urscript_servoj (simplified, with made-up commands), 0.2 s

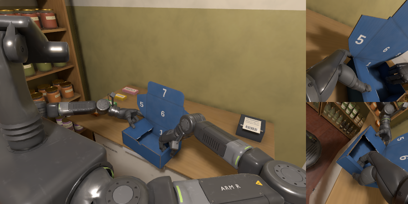R joints 90 54 -93 114 96 -54 -31, 420 -143 902, 10 -9 -99, 10 99 -8, 4, tips 16 36 123, 22 56 123, 6 54 122, -10 44 55, -22 42 51. L joints 62 49 -73 95 122 -26 24, 510 59 928, -25 -90 -36, -97 22 10, 96, tips 25 11 122, 24 -100 125, 6 -106 125, -9 -40 66, -21 -39 60. Torso joints 268. Base. Camera -98 -351 1469, 76 43 -49, 49 -87 1
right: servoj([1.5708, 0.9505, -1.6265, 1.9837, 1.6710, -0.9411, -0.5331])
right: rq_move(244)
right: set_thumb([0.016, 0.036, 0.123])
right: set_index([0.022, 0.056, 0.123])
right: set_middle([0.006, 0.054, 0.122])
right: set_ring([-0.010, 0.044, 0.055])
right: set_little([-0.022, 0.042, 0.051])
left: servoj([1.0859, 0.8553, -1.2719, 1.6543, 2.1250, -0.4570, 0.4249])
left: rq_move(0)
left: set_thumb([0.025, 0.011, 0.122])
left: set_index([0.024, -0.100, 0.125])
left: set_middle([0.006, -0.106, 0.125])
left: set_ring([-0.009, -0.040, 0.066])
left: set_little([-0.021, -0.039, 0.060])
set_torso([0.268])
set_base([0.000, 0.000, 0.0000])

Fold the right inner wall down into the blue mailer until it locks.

right: servoj([1.5028, 0.9527, -1.5896, 1.8802, 1.8552, -0.9434, -0.6918])
right: rq_move(255)
right: set_thumb([0.015, 0.064, 0.110])
right: set_index([0.022, 0.050, 0.121])
right: set_middle([0.006, 0.049, 0.120])
right: set_ring([-0.010, 0.043, 0.056])
left: servoj([1.0642, 0.8474, -1.2629, 1.6445, 2.1246, -0.4466, 0.3904])
left: rq_move(31)
left: set_thumb([0.008, 0.007, 0.123])
left: set_index([0.024, -0.097, 0.126])
left: set_ring([-0.010, -0.040, 0.067])
left: set_little([-0.020, -0.039, 0.061])
